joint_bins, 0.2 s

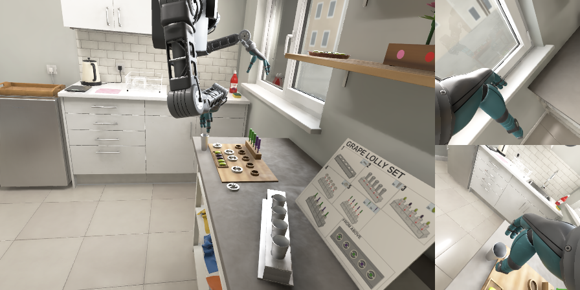R joints 13 26 -82 115 39 -61 -42, 103 68 130, 1 0 -100, -48 88 -1, 67, tips 15 5 125, 24 88 125, 6 88 125, -10 41 66. L joints -45 39 55 133 64 -74 -3, 323 499 384, 0 0 -100, -100 0 0, 96, tips 15 12 123, 21 -106 124, 4 -106 125, -13 -107 122. Torso joints 636. Base. Camera 334 -1195 553, -12 92 -37, 98 16 8

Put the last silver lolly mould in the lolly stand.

128 123 126 120 131 131 123 181 128 128 128 128 128 128 128 128 128 128 128 128 128 128 128 128 128 128 128 255 128 128 128 128 128 128 128 128 128 128 128 128 128 128 128 128
